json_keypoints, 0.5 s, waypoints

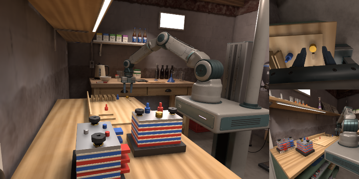R 347 -575 924, 0 0 -100, -100 -4 0, 43. Base. Camera 680 756 1180, -28 -95 -17, -96 27 4
{"arm": {"points": [346.6, -574.9, 1044.1, 378.4, -573.7, 924.2, 315.9, -576.3, 923.9]}, "base": [0.0, 0.0, 0.000]}

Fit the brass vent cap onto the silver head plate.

{"arm": {"points": [350.0, -566.2, 1021.7, 378.8, -564.8, 901.8, 322.2, -567.6, 901.6]}}
